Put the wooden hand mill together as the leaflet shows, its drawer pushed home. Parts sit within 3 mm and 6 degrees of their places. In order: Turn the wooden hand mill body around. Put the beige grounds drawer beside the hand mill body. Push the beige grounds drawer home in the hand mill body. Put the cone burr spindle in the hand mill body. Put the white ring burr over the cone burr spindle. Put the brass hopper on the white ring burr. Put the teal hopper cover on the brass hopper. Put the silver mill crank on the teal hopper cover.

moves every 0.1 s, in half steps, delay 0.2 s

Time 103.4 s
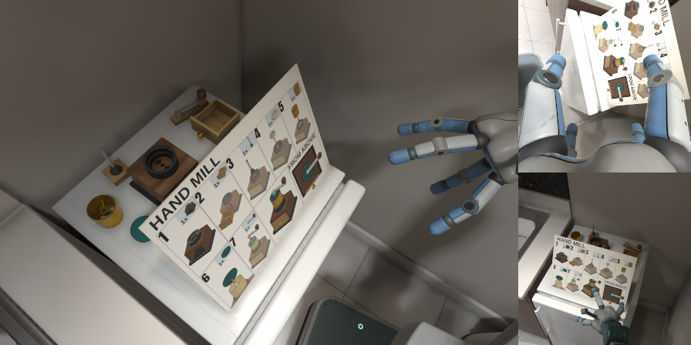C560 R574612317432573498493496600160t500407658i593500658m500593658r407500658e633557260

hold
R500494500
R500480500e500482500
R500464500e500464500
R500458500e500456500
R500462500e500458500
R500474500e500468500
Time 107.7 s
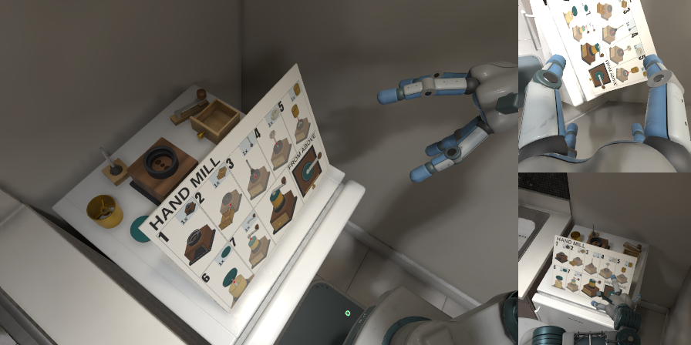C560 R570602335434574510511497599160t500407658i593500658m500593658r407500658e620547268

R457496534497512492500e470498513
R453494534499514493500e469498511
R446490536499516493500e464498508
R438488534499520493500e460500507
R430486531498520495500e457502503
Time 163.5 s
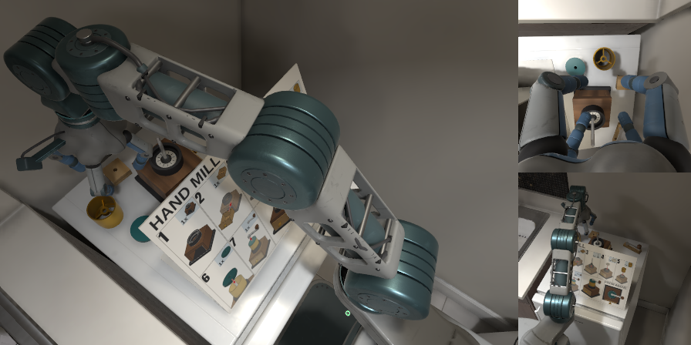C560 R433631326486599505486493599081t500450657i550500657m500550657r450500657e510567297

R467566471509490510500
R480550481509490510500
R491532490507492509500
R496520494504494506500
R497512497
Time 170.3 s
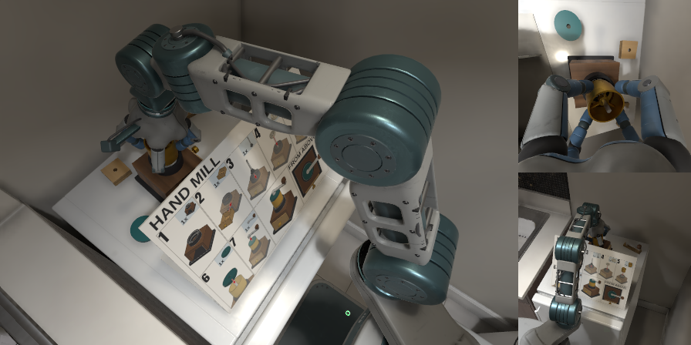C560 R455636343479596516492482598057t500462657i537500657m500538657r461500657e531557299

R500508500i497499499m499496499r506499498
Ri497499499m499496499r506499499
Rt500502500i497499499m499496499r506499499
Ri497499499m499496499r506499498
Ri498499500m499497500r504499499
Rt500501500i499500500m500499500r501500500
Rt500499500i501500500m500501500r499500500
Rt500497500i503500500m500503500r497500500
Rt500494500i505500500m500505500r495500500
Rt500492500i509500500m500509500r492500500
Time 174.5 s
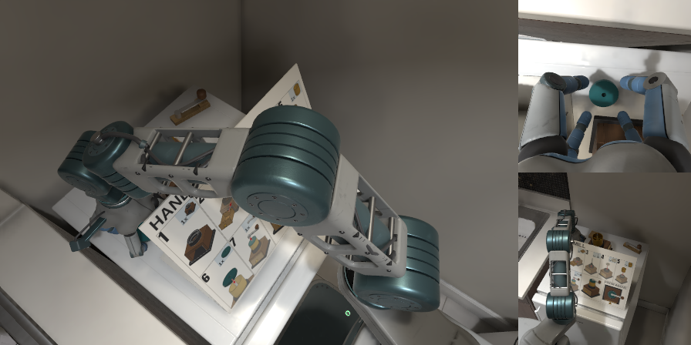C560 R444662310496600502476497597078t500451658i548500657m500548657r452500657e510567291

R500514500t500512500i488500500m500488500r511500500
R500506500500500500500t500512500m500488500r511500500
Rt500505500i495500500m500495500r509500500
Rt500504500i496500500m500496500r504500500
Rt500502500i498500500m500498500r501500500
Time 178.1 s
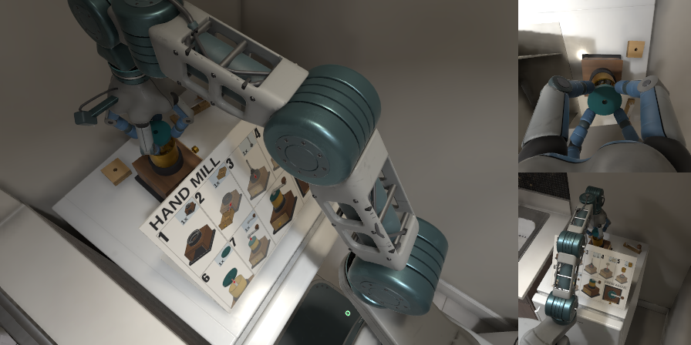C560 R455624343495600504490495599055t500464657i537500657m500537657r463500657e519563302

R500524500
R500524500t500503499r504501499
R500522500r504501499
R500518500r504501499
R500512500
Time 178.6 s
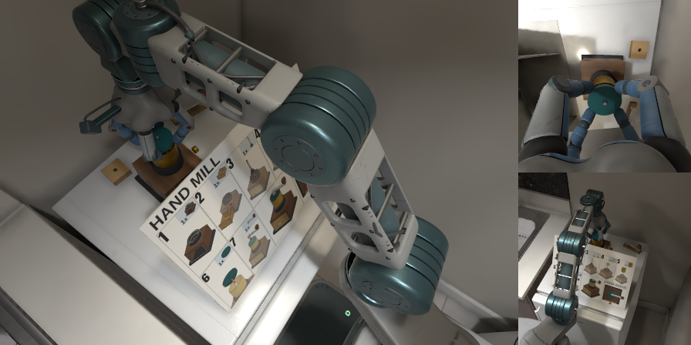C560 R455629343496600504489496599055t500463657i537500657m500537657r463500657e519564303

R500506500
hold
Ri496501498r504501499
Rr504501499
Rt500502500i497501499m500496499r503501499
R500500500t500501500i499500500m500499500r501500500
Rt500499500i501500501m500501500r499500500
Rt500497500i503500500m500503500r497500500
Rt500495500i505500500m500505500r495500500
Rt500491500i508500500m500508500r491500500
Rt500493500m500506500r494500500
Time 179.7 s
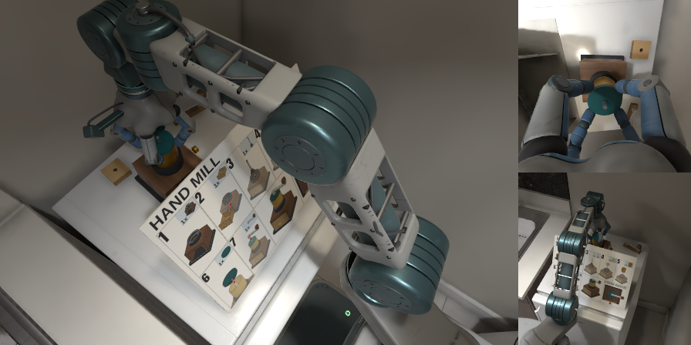C560 R455632343496600504489496599058t500462657i538500657m500539657r461500657e519564303

Rt500496500
R500496500
R500482500
R501464503500502500500
R504452515502508501500
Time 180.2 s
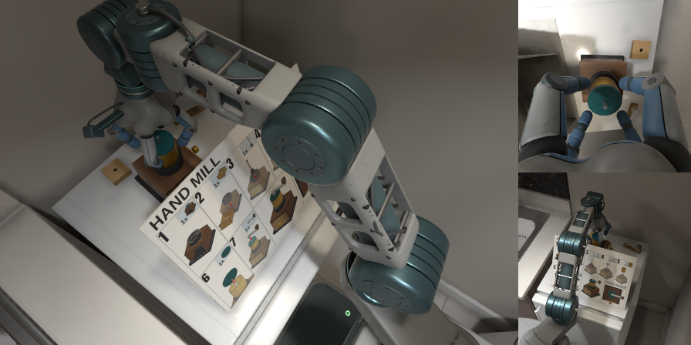C560 R455631343496600504489496599074t500454657i546500657m500546658r454500657e519564303

R507446529504512500500
R512456544506518502500e450504470
R516476548509524504500e451508468
R528496557511528505500e468510482
R533508571513530505500e499506513
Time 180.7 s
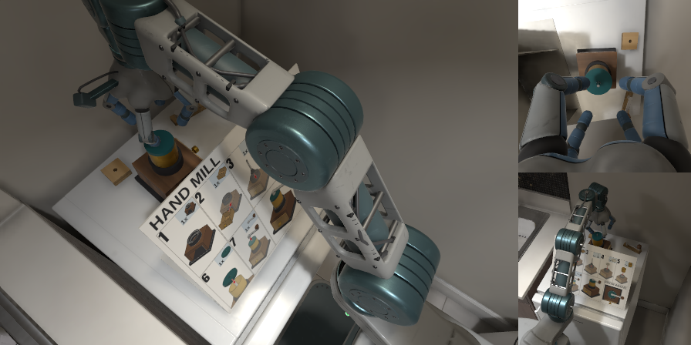C560 R457618351495600507500493600074t500454657i546500657m500546657r454500657e511565299

R532518579514534504500t500508500i492500500m500492500r508500500e522502529
R529526580513534505500t500512500i488500500m500488500r511500500e538492534
R522532575513532510500t500512500i488500500m500488500r511500500e538490529
R520540571512532512500t500501500i496500500m500496500r504500500e530496526
R517548568512532512500t500504499i494500498m500494498r506500499
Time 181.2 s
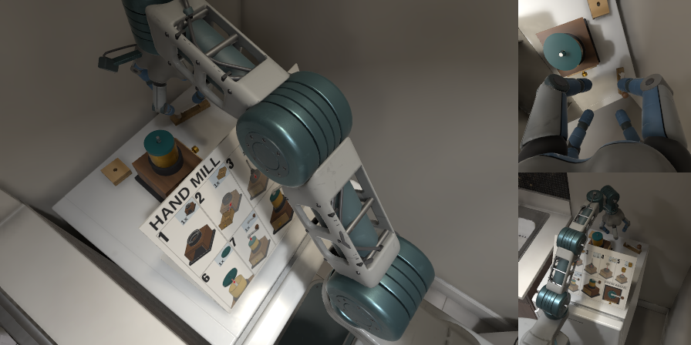C560 R464621369494598518527485595061t500460658i540500658m500540658r460500657e514566304

R516554565512532514500t500504500i496500500m500496500r504500500
R515558561511532515500m500496500
R513564556511532515500t500501500i499500500m500499500
R507566549511532515500t500501500i500500501m500500501r500500501
R504558536511530515500t500502499i497500499m500497499r502500499
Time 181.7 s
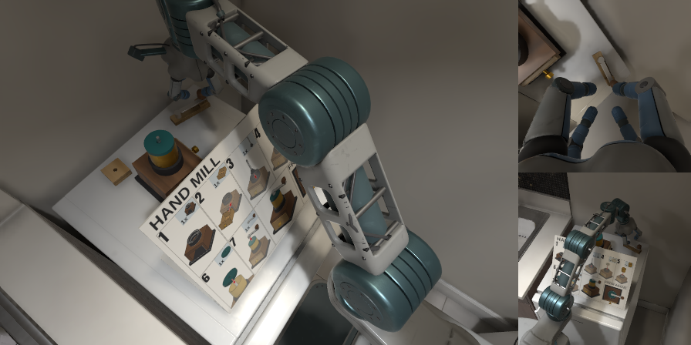C560 R469634387490595530556480580044t500469657i531500657m500531657r468500657e519567311

R504546526511528515500t500504499i495500499m500495499r505500499
R500530515509524515500t500500501i499500500m500499500r501500500
R497518507506518511500t500499501i501500501m500501501
R498510504
R501506503502502501500
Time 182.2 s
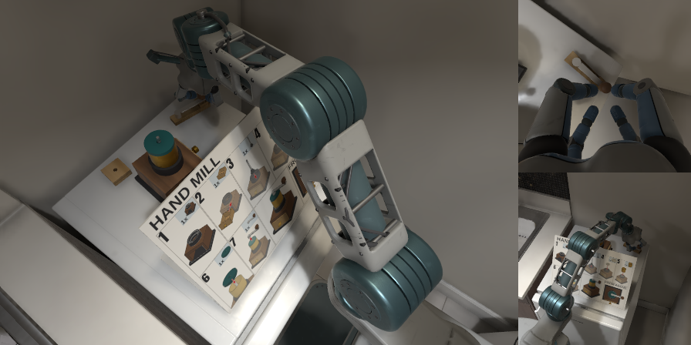C560 R470648396488590541578483561038t500471657i528500657m500528657r471500657e519569314

Ri501500500m500501500
hold
hold
R498512506
R495524511
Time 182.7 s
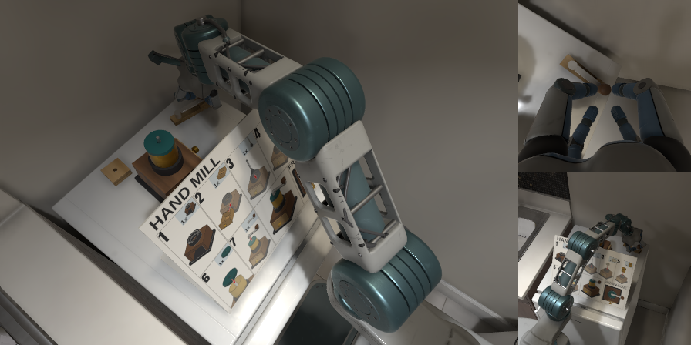C560 R470649397488589543580484557042t500470658i530500658m500530657r470500657e518570313

R495534517
R494536519502498501500
R495532517
R495524511
R498514506
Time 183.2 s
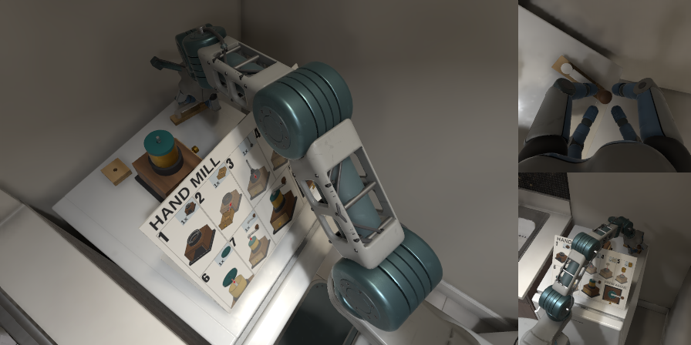C560 R469657401487589543580483558042t500470658i530500657m500530657r470500657e517574317

hold
hold
Rt500505500i495500500m500495500r504500500
hold
Rt500505500i495500500m500495500r504500500
Rt500505500i495500500m500495500r504500500
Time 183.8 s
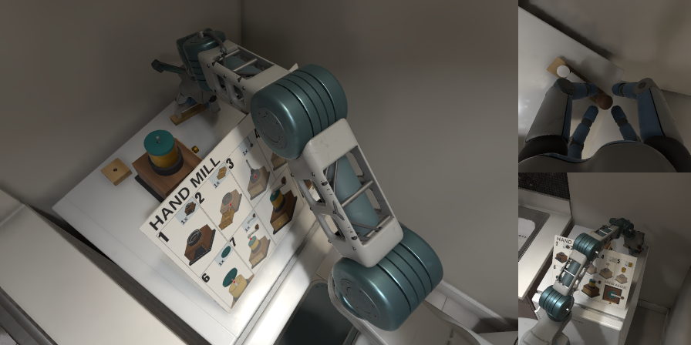C560 R468659402487589544580483558040t500471658i530500658m500530657r470500657e516577318

Rt500505500i495500500m500495500r504500500
Rt500505500i495500500m500495500r504500500
Rt500505500i495500500m500495500r504500500
Rt500501500i499500500m500499500r501500500
Rt500503498i494500497m500494497r505500498
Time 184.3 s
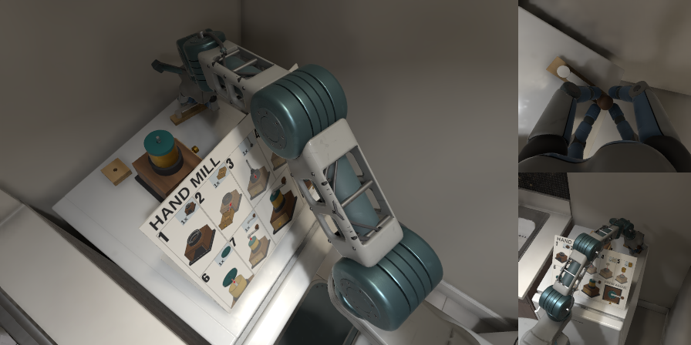C560 R468659402487589544580483558024t500479658i522500658m500522658r477500657e516577318

Rt500506497i490500495m500490495r509500496
Rt500508496i489500494m500489494r511500495
Ri490500495r510500495
Rt500507497
hold
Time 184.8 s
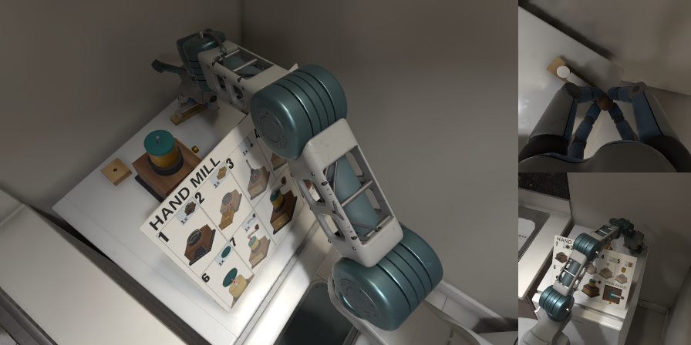C560 R468659402487589544580483558021t500481657i520500657m500521657r478500657e516577318

hold
R502484501
R502464501500498500500
R503444497498492499500
R502430494497484497500
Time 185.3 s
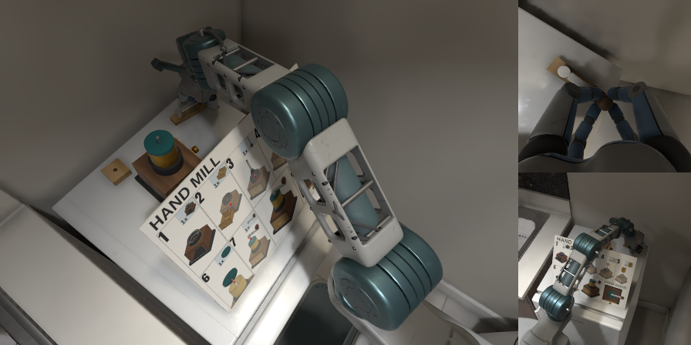C560 R468656402487589544580483558021t500481657i520500657m500521657r478500657e517575318

R502420490495474496500
R501420483493466495500
R497420477495464496500
R493424471495462496500
R488428462495462496500
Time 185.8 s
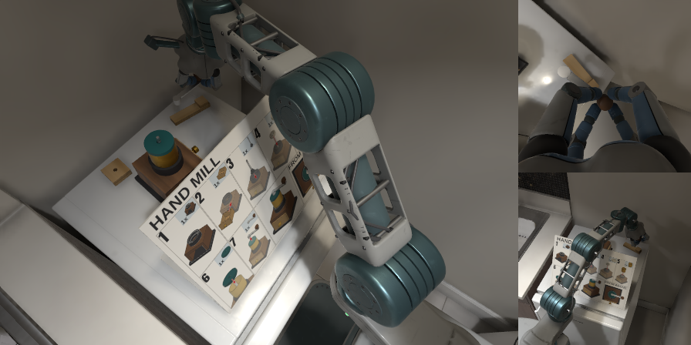C560 R469638399481591537565483574021t500481657i520500657m500521657r478500657e522570316

R487432455496462498500
R482440446496462498500
R478448440496462498500
R471460435498462499500
R466470431497462501500
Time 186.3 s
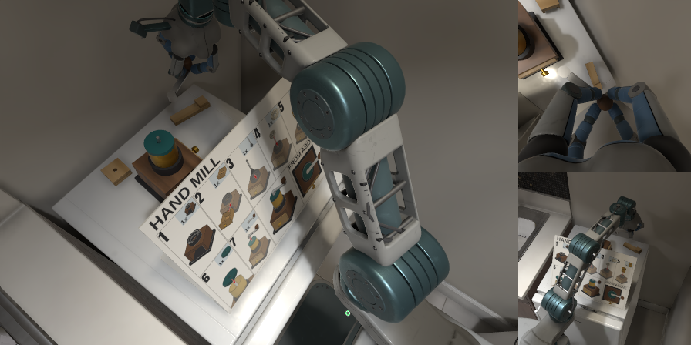C560 R465619387472592527535484592021t500481657i520500657m500521657r478500657e527564314

R463482428497462501500
R464492430499462502500
R465504439500462504500
R470510453500464504500
R480512470498470504500
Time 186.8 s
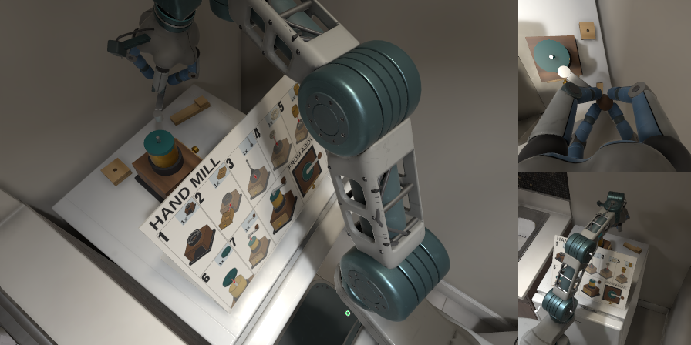C560 R455614369464592516501483599021t500481657i520500657m500521657r478500657e529560310

R488510482498476504500
R493506491i491500496m499490496
R498504495500496500500
hold
hold
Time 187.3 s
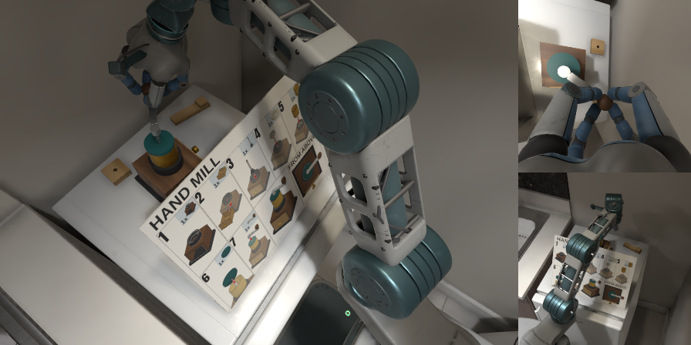C560 R451616363459591508482483597021t500481657i520500657m500521657r478500657e529561311

R500500500
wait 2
R500502500499500502500
R500504500
R499506502497498503500
R499508502
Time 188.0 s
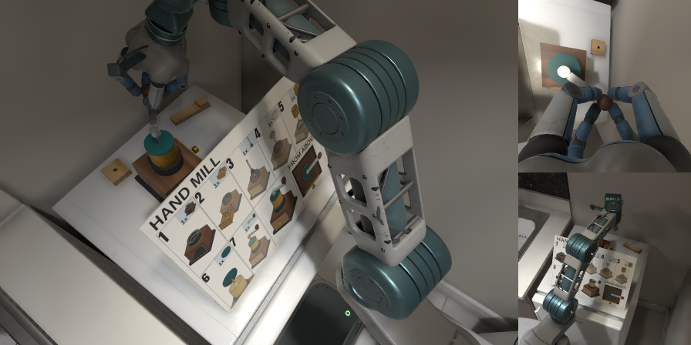C560 R451616362459591508481483597021t500481657i520500657m500521657r478500657e529561311

R501510503497498501500m499490496r510500495
R499510497m499490496
R499510497499500502500m499490496
R500510500m499490496
R502508501m499490496
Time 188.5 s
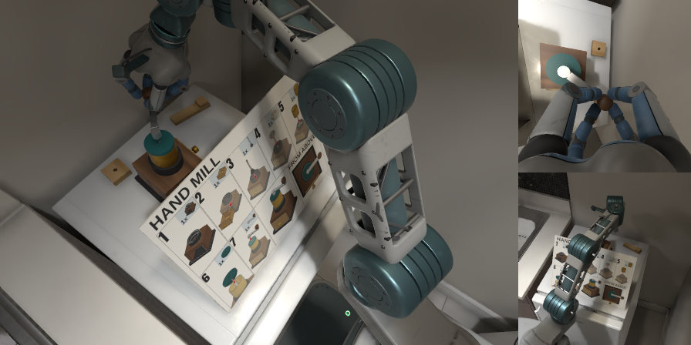C560 R450619363458591506480485597021t500481657i520500657m500521657r478500657e529562312

R500510500m499490496
R498510499m499490496
R500510500m498490496
R500508500m498490496
Rm498490496
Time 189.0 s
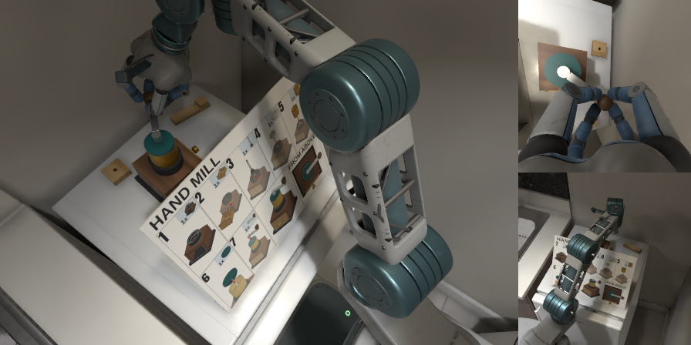C560 R450621363457590506481485597021t500481657i520500657m500521657r478500657e529561312

Rm498490496
Rm498490496
Rm498490496
R501498498t500505498i494500498m498492497r508500497
R501496498503498499500t500504498i496500498m499494497r506500497
R499496497503496497500i496500499m499495498r505500498
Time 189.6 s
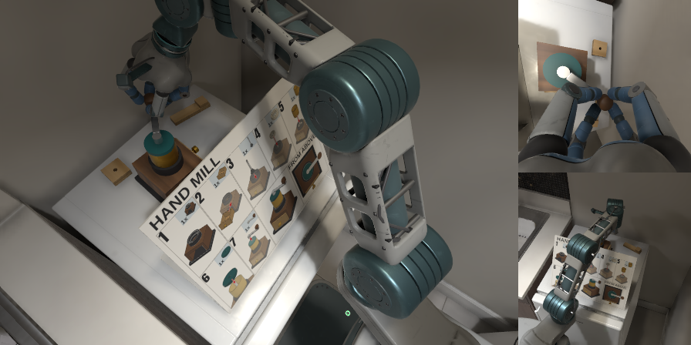C560 R450622363457590506481485597021t500481657i520500657m500521657r478500657e529561311

R497498497503492499500t500503498i497500499m499495498
R493498497500490500500m499496499r504500499
R492498499500490500500t500503499i498500499m499496499
R486500496500490500500m499496498
R479500489500490500500t500502499m499496498r504500498
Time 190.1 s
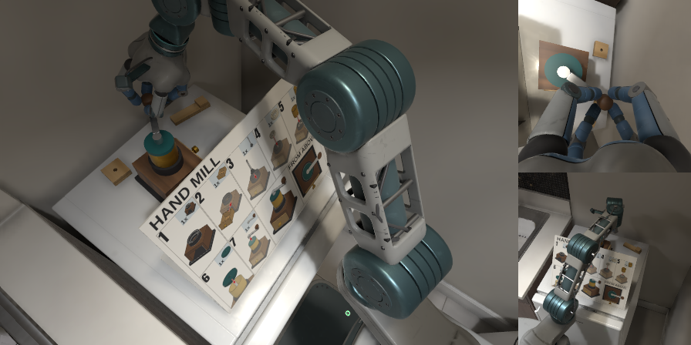C560 R449622362458591505475483595022t500480657i521500658m500521658r477500657e529562312

R474500485500492500500m499497498
R473502482500492500500m499497498
R476500481500494500500m499497499
R477500482499494502500m499496499
R485498485t500501500m499496499r503501499
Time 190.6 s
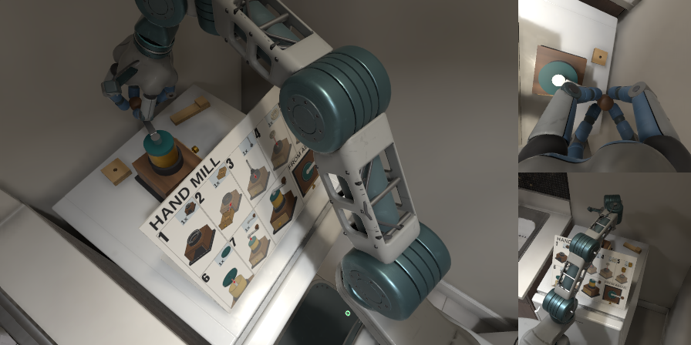C560 R443622359458591501467483593023t500481657i521500658m500522657r478500657e525566314

R494500493500498500500i498501499m499496498r503501499
Ri498501499m499496498r503501499
hold
hold
R500498500500498500500
R500498500500494500500
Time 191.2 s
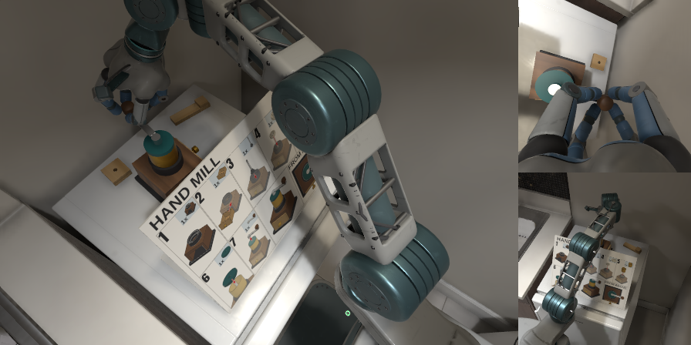C560 R441622356458591500464483592023t500480657i521500657m500522657r477500657e522567314

R500500500500492500500i499501500m499496499
R500500500500494500500i499501500m499497499
R500500500500496500500t500501500m500499500r501500500
Rt500499500i501500500m500501500r499500500
Rt500497500i503500500m500503500r497500500
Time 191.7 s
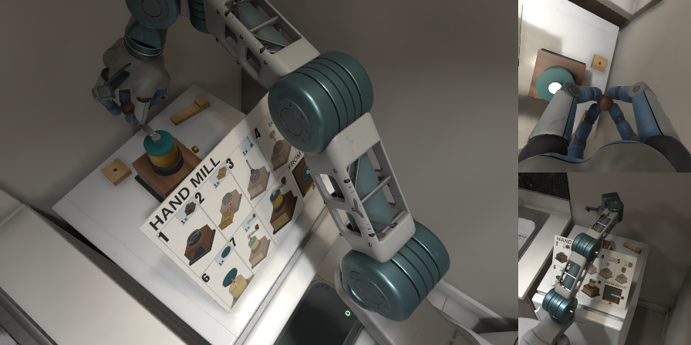C560 R441622356458591499460483590023t500480657i522500658m500522658r477500657e521570317

Rt500494500i505500500m500505500r495500500
Rt500484500i515500500m500515500r485500500
Rr488500500
Rm500509500
hold
